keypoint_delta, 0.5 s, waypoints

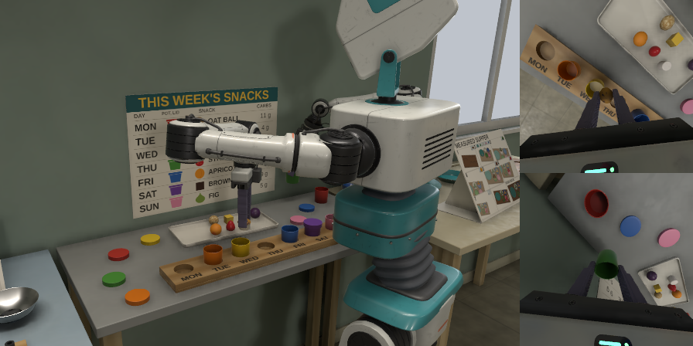R 134 502 1655, -34 94 7, -20 0 -98, 52. L -33 521 1211, 0 100 1, 20 -1 98, 30. Base. Camera 633, 1 30 95, 100 -2 0

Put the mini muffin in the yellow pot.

R500500500499500494501500506 L491504471500501494502500503
